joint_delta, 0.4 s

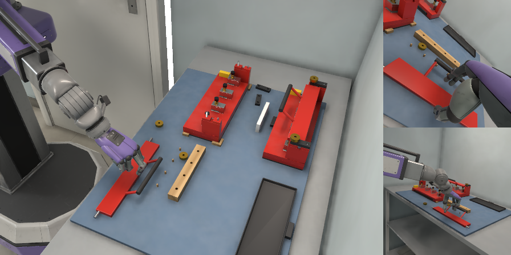R joints 17 78 55 18 -44 -30, 661 -133 58, 0 1 -100, 100 6 0, 56, tips 15 12 122, 23 83 123, 6 83 123, -9 31 78, -18 32 71. Torso joints 668. Base. Camera 1107 -622 820, -33 64 -69, 89 46 0

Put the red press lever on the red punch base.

R501497501501502496501t500500500i500501500m500500499r499500500l500501500 B500500500
